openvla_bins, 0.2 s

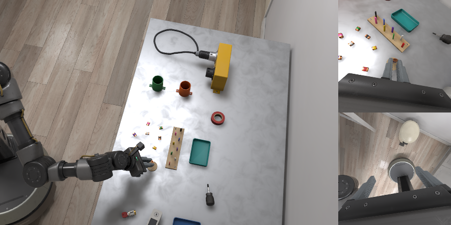R -680 294 1261, -6 49 87, -92 32 -25, 110. L -80 208 1606, 59 14 80, 40 81 -43, 12. Camera 1559, 6 -49 -87

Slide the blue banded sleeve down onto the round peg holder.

128 128 128 128 128 128 255 129 129 130 128 128 128 0
